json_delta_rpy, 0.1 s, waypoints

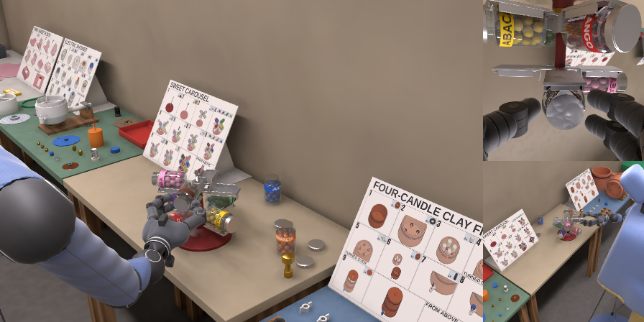R 615 -354 169, 72 70 4, -70 72 0, 49, tips 0 -36 176, 15 35 178, -15 36 179. Base. Camera -6 -1582 899, 50 76 -41, 82 -57 -5

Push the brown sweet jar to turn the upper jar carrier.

{"arm": {"position": {"x": 0.5, "y": -0.4, "z": -0.2}, "rotation": {"roll": -0.2, "pitch": 0.0, "yaw": -0.4}, "grip": 0.35, "thumb": {"thumb_x": 0.0, "thumb_y": -1.4, "thumb_z": -0.1}, "index": {"index_x": 0.0, "index_y": 1.9, "index_z": 0.0}, "middle": {"middle_x": 0.0, "middle_y": 2.3, "middle_z": -0.1}}}
